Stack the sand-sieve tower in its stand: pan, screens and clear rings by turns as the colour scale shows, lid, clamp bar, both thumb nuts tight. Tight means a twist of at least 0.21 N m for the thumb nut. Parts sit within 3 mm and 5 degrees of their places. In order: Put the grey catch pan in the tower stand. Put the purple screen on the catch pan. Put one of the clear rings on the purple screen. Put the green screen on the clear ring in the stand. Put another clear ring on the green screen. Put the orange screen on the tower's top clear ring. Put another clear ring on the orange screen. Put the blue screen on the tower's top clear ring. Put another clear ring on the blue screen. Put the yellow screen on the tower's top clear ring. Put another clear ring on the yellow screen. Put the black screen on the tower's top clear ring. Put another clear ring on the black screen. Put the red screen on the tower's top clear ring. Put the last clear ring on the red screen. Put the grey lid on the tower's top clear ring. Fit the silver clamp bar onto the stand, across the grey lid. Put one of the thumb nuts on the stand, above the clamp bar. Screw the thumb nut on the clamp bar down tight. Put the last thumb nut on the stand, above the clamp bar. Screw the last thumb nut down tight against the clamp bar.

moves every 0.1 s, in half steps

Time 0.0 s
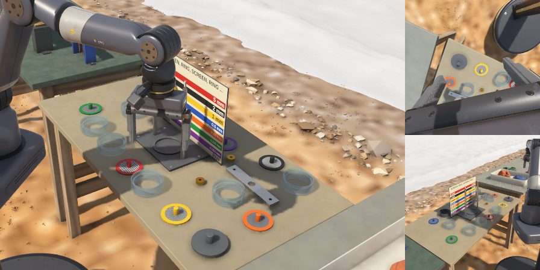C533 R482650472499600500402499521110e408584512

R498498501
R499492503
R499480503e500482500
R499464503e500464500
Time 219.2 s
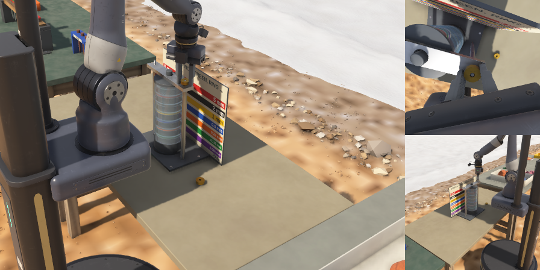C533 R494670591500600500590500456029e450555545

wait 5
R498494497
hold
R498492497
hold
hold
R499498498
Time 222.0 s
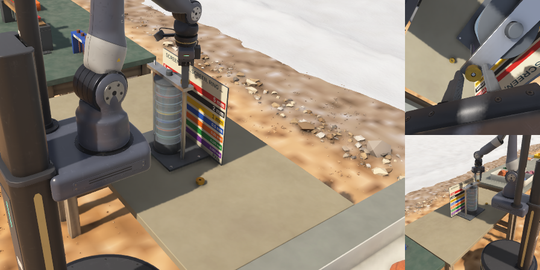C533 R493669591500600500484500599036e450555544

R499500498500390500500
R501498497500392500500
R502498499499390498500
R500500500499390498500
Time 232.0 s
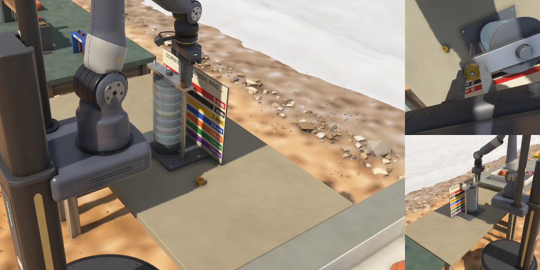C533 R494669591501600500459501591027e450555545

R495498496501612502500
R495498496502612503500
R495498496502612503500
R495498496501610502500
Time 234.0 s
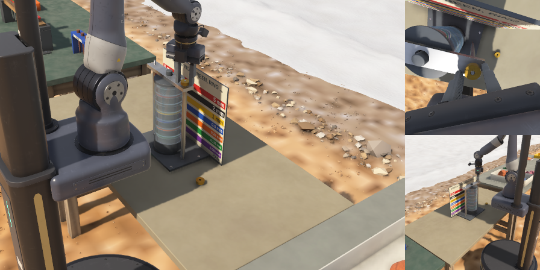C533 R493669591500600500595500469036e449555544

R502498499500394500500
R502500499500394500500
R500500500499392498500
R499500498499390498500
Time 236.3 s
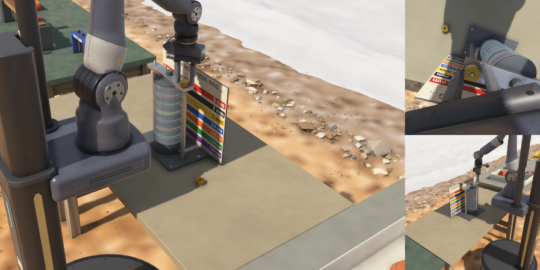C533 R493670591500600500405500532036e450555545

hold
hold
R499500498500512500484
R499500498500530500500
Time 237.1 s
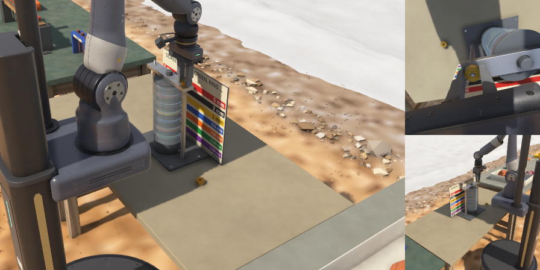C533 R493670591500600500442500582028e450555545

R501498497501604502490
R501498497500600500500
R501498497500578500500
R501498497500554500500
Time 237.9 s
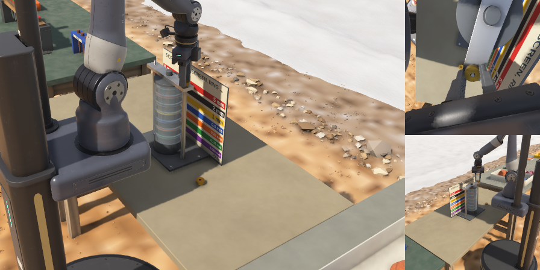C533 R493670591500600500539500592027e450555545

R501498497500538500500
R500498496500538500500
R500498496500540500500
R500498496500540500500
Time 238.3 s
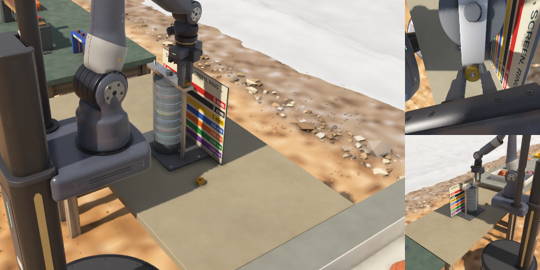C533 R493670591500600500564500577027e450555545

R500498496500538500500
R500498496500538500500
R501500497500498500500
hold
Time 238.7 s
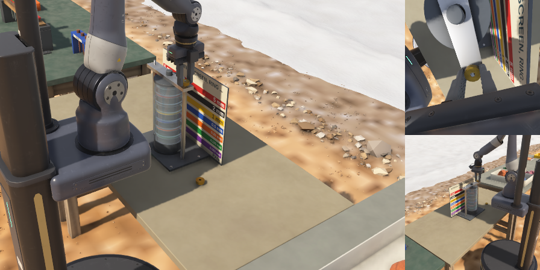C533 R494670591500600500576500565028e450555545

hold
hold
hold
R499500498500512500500
R499500498500524500500
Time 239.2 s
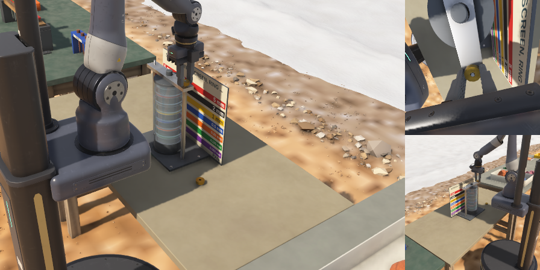C533 R494670591500600500576500565027e450555545

R499500498500520500500
hold
hold
R501500497500504500515
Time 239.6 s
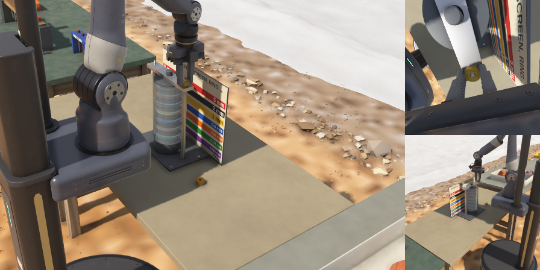C533 R493670591500600500581500559027e450555545

hold
hold
R499498498
R500494500
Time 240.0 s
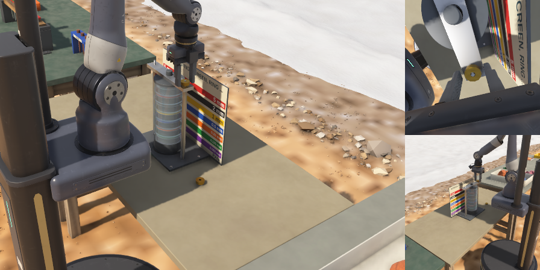C533 R493670591500600499581500558043e450555545

R500472500
R502452496500496500500
R513462483500486500500
R527486470500476500504
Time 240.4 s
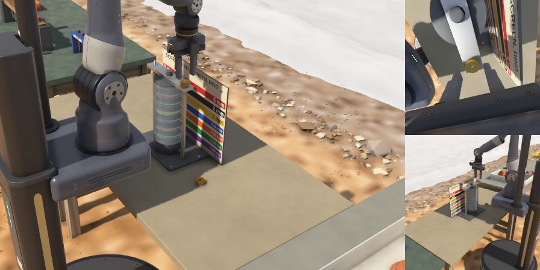C533 R494663590500600500579500562043e447554541

R534510463500468500500
R534526463500464500500
R530540464500464500500
R525546464500464500500
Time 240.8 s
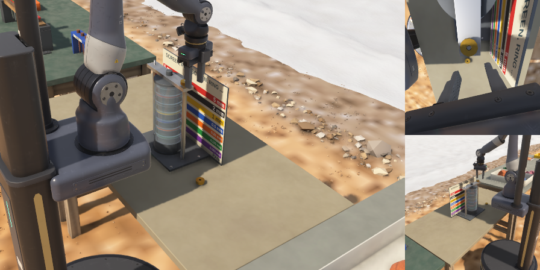C533 R501668582500600500561500580047e450555542

R520550467499464498500
R516552472499464498500
R512554474500464500500
R511556475500464500500
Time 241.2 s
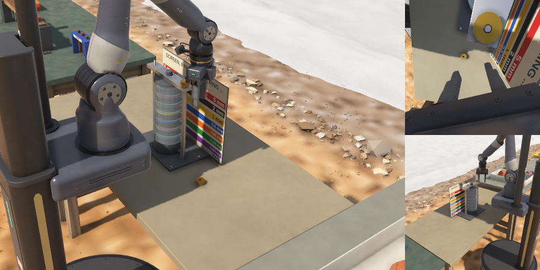C533 R505679576500600500537500593047e459557546

R509558476499462498500
R507558477499462498500
R505558476500464500500
R506558478500464500500
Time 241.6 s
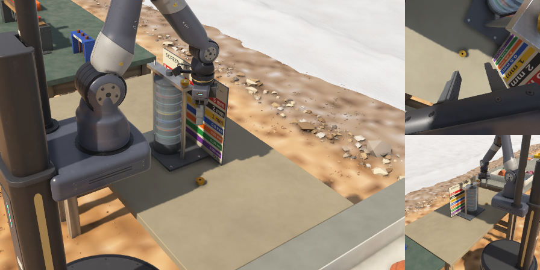C533 R507692571500600500509500600047e470561550

R504560479500464500500
R503560482499464498500
R503558482499464498500
R501558483500464500500
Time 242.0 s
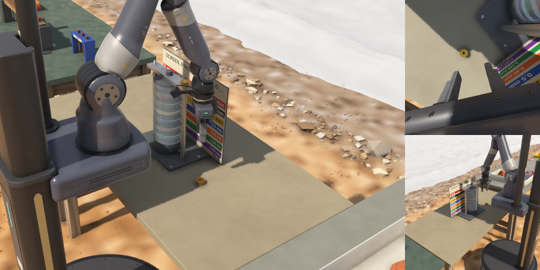C533 R508705567500600500482500598047e482567554

R501560483500464500500
R502558485500464500500
R502560485500464500500
R500560484502464499500
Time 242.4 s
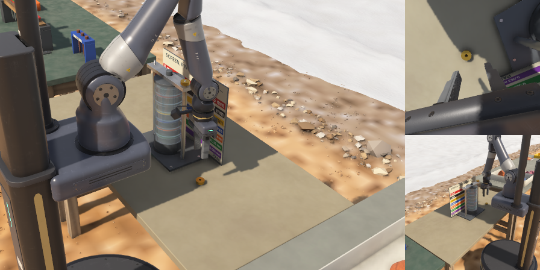C533 R508719564499600500455500589047e495577557

R500558484501464497500
R501556486499466498500
R501552486500468500500
R499544487500472500500
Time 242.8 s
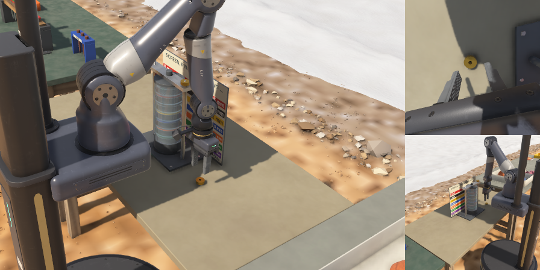C533 R508731560500600500434500575047e506588559

R499526491500484500500
hold
hold
hold
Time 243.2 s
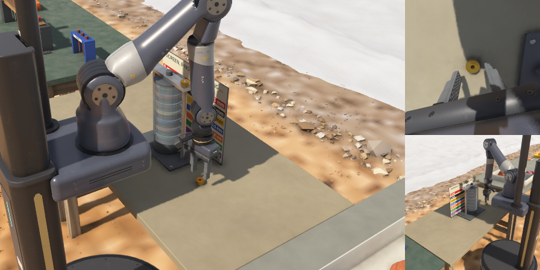C533 R508735559500600500428500570047e509592559

hold
R500510500
R503522501
R503526501
R500524500
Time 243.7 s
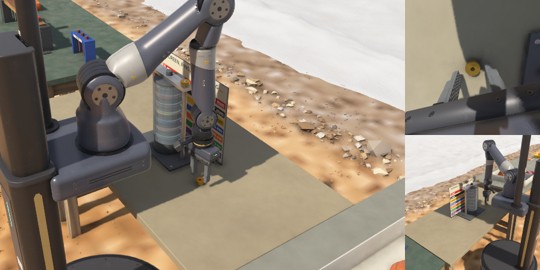C533 R509739560500600500429499570047e511595560

R500524500
R500522500
R499514498
R499506498
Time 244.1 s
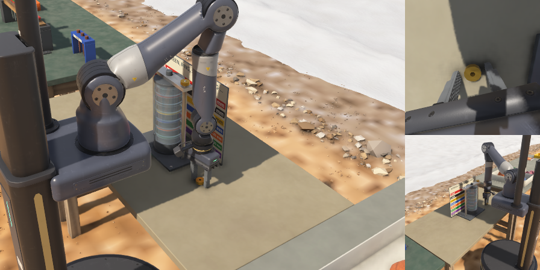C533 R509743560500600500429500570047e514600561

hold
hold
R500500500500500500474
hold
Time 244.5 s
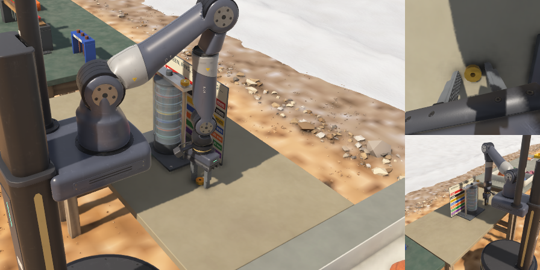C533 R509743560500600500429500570043e514600561

hold
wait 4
R497498499500500500490
hold
hold
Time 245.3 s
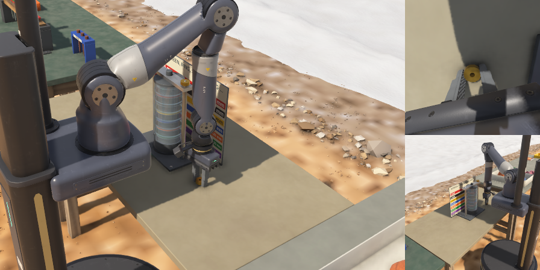C533 R509743560500600500429500570028e514600561

hold
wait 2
R497472499499496498500
R493442500499490498500
R483422503500480500500
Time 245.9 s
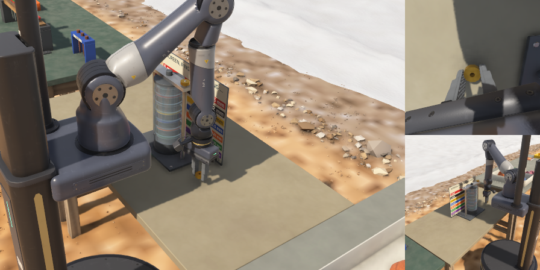C533 R508735560500600500425500566028e510594560

R475416505500470500500
R471416506500464500500
R471422506500464500500
R469424507500464500500
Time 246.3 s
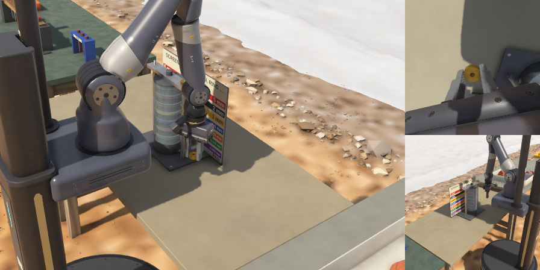C533 R502718561501600500410500544028e495577557

R469428507500464500500
R470428508500462500500
R468430509498462501500
R465432512498462501500
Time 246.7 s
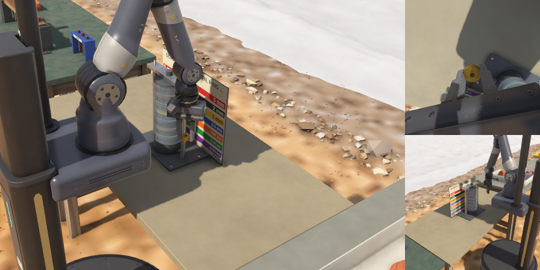C533 R495702563500600500401501517028e476564553

R465434516500464500500
R464438521501464502500
R462440530501464502500
R461444537500464500500
